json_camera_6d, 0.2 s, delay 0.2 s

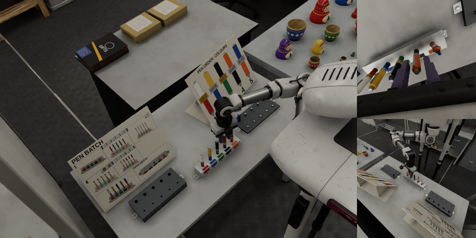R 211 89 1513, 13 62 77, 87 -44 21, 30. Base. Camera 1362, -13 -63 -77
{"arm": {"position": [0.211, 0.089, 1.513], "rotation": [-0.475, -0.646, 0.597, 0.871, -0.442, 0.214], "gripper": 0.030}, "base": [0.000, 0.000, 0.000]}

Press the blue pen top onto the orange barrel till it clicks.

{"arm": {"position": [0.211, 0.044, 1.479], "rotation": [-0.476, -0.646, 0.597, 0.870, -0.444, 0.214], "gripper": 0.030}, "base": [0.000, 0.000, 0.000]}
